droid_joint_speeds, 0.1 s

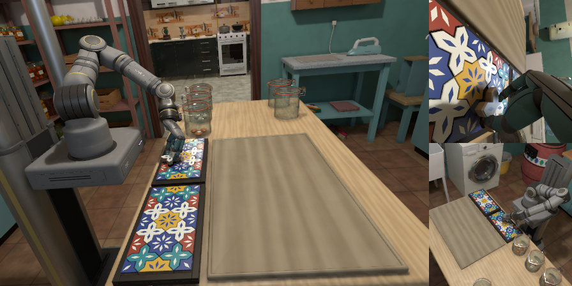R joints -102 61 -75 137 21 42 46, 312 3 827, -36 -35 -87, 70 -72 0, 16, tips 12 20 104, 13 58 105, 5 38 53. Torso joints 507. Base. Camera 491 -727 1223, -4 90 -44, 100 1 -8

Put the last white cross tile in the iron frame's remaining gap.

[-0.13, 0.10, 0.03, 0.10, 0.08, -0.11, 0.16, 0.99, 0.000, 0.000, 0.000, 0.000, 0.000, 0.000, 0.000, 0.000, 0.000, 0.000, 0.000, 0.000, 0.00]
